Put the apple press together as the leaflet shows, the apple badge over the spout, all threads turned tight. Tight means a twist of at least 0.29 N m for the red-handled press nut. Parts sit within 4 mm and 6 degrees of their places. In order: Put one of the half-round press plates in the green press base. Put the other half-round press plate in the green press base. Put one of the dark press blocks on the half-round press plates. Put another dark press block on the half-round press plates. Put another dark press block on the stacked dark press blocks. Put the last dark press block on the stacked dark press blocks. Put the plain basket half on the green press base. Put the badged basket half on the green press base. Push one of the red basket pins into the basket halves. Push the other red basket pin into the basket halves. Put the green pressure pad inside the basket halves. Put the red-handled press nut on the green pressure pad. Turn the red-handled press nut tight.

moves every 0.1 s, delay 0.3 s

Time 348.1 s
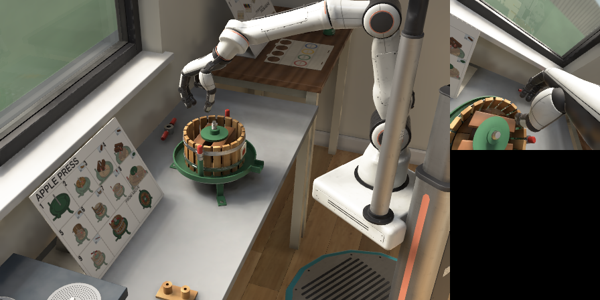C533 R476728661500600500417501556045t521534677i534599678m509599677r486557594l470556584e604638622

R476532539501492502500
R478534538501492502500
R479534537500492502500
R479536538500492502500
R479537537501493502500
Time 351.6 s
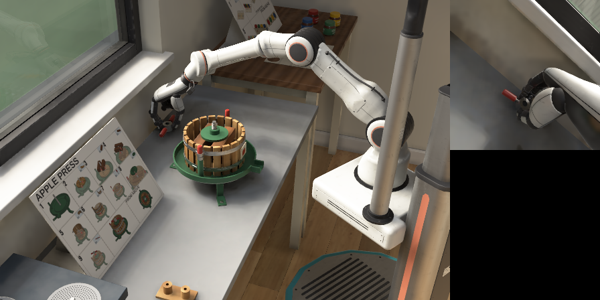C533 R446776709500600500402500521028t522545675i534593678m509594677r486558582l470558574e561675657

hold
R501489499r499502499
R501480498
R505471490500499501500
R511468480
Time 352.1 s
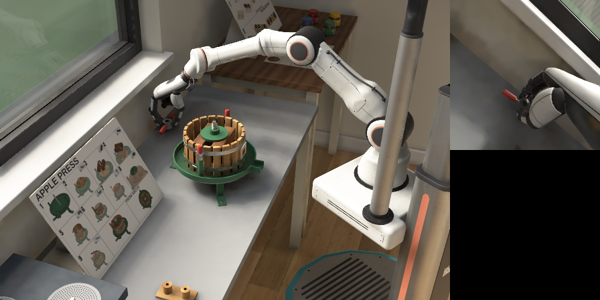C533 R446774709500600500402500521027t522545675i533593678m508593677r486560580l469560573e562674656

R517463470500498500500
R521461463500497500500
R525460459500496500500
R527462459499495499500
R527464459499495499500
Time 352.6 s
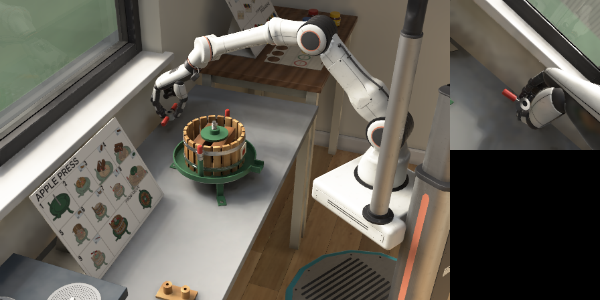C533 R450758699498600500402498519027t522545675i533593678m508593677r485561579l469560572e568663650

R528465459499495499500
R530466458499495498500
R530468458499496498500
R531469456498495499500
R532470456498495499500
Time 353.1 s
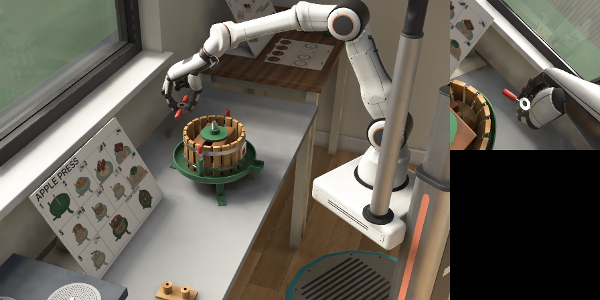C533 R465738677497600501401497511027t522545675i533593678m508593677r485561579l469560572e587646636

R533473456499494499500
R534477456499494499500
R532484459498493499500
R528493465498493499500
R518504478499495498500
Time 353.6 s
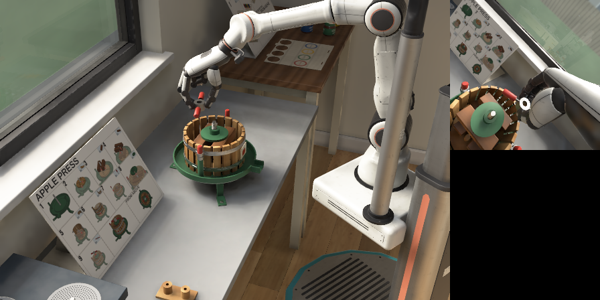C533 R482723654497600501400497502027t522545675i533593678m508593677r485561579l469560572e609637623

R509509488499497498500
R503507496t501519494i498488496
hold
hold
R502499500
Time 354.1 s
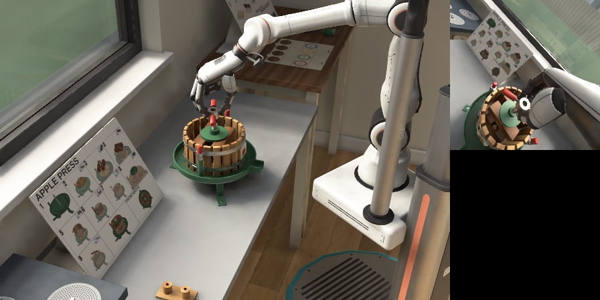C533 R492723640497600500400497494027t522545675i533593678m508593677r485561579l469560572e622635618

hold
R502501501500499500500
R502503501499498500500
R502504501499498500500
R502504501500498500500
R502504501
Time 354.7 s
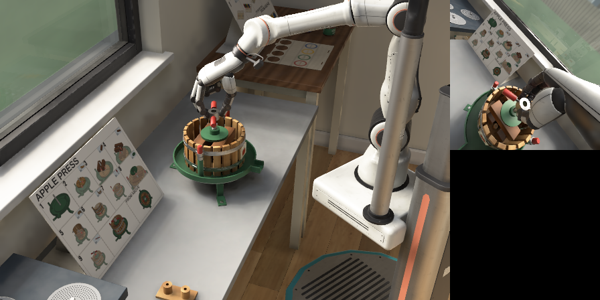C533 R492724641498600499400498493027t522545675i533593677m508593677r485561579l469560572e621635618

R501504501
R501503500
R501503500
R502503501t500519495
R501498500
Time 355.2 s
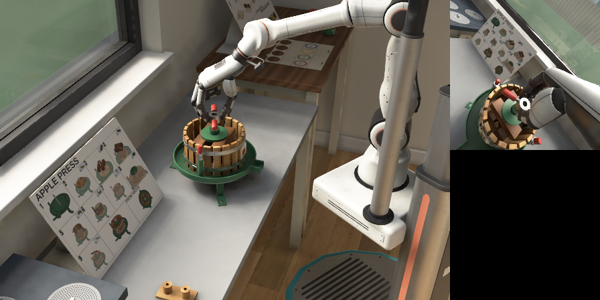C533 R492727641499600498400498490027t522545675i533593677m508593677r485561579l469560572e620635619

R501498500
hold
hold
hold
hold
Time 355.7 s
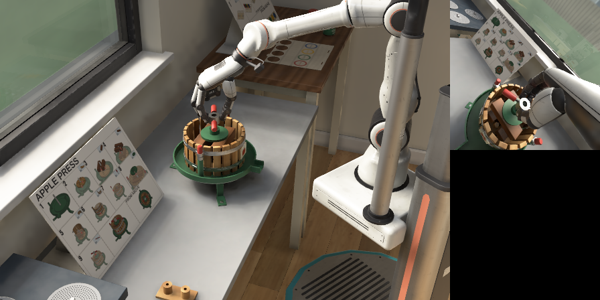C533 R492727641499600498400498490027t522545676i533593677m508593677r485561579l469560572e619635619

R502499501500506500500
R502499500500512500500
R502499500500516500500
R502500500500519500500
R502500500500519500500
R501500499501520500500
R501500499501520500500
